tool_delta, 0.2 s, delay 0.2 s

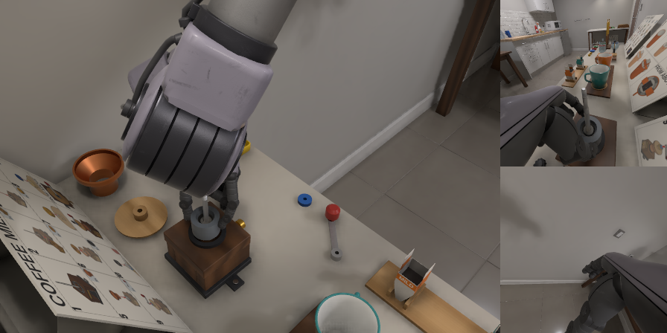R 650 285 955, 0 100 0, -13 0 99, 96, tips 15 -12 123, 26 105 124, 5 106 125, -16 106 122, -40 102 103. L -57 582 473, -13 88 -45, -98 -7 16, 26, tips 15 -17 125, 23 -72 125, 5 -45 63, -12 -43 55, -28 -40 51. Base. Camera 1455, 1 70 71, 100 -2 0

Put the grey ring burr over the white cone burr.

R500500500 L499499502499499500484t502488498i499512497m500500500r500500500l500500500
